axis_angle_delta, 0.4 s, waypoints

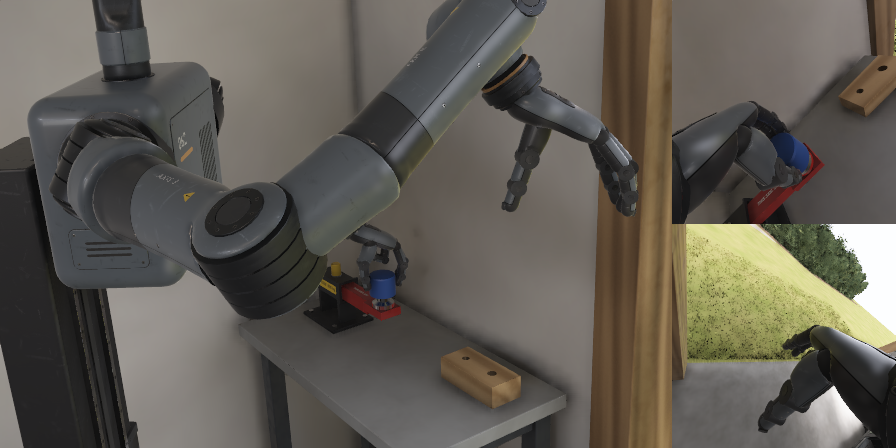R 586 -162 1412, 0 0 -100, 100 0 0, 96, tips 17 -13 122, 29 106 123, 6 107 125, -18 107 121. L 340 536 1017, 0 2 -100, -91 -42 -1, 48, tips 17 -12 124, 26 -76 125, 6 -77 125, -14 -43 56. Base. Camera 429 -1072 1713, -10 94 -33, 99 9 -7

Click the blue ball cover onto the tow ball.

right position: -0.2 0.0 0.1; rotation: -0.29 -0.96 -0.05 0.1
left position: -0.2 0.2 0.3; rotation: 0.50 0.48 0.72 0.3; gripper: 5.7; thumb: 0.0 0.6 0.0; index: 0.0 -0.5 0.0; middle: 0.0 -0.6 0.0; ring: 0.0 0.1 0.2
base: 0.0 0.0 0.1
